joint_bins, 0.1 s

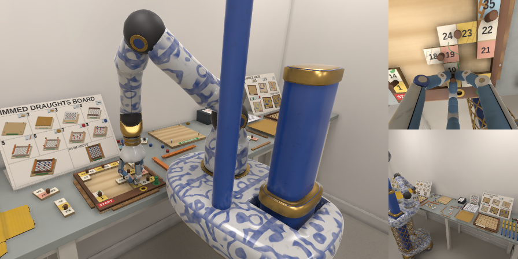R joints -77 43 -49 133 67 34 103, 332 185 31, 0 1 -100, -62 -78 -1, 10, tips 0 -13 146, 11 6 146, -12 7 146. Torso joints 552. Base. Camera -388 562 542, 68 -64 -36, -67 -74 3

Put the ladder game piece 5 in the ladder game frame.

128 128 128 128 128 128 128 26 128 127 128 129 129 128 127 129 128 128 128 128 128
